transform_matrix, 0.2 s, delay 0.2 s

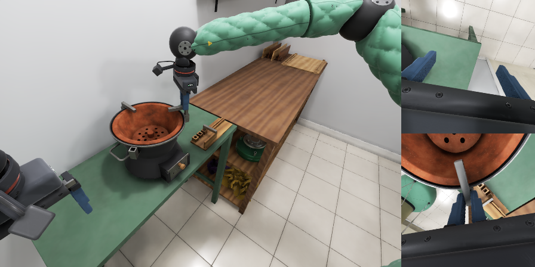R 863 -49 239, 0 0 -100, 92 -39 1, 12. L 674 407 282, 0 0 -100, -12 99 0, 110. Base. Camera 443 329 595, 50 -57 -66, -72 -69 6
right matrix: 0.392 0.920 0.005 0.863 0.920 -0.392 -0.002 -0.049 0.000 0.005 -1.000 0.239; gripper: 0.012
left matrix: -0.992 -0.124 -0.001 0.674 -0.124 0.992 -0.002 0.407 0.002 -0.001 -1.000 0.282; gripper: 0.110
base: 0.000 0.000 0.000

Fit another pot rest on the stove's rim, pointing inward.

right matrix: 0.393 0.920 0.002 0.862 0.920 -0.393 0.000 -0.049 0.001 0.002 -1.000 0.229; gripper: 0.000
left matrix: -0.992 -0.124 -0.001 0.674 -0.124 0.992 -0.001 0.407 0.001 -0.001 -1.000 0.283
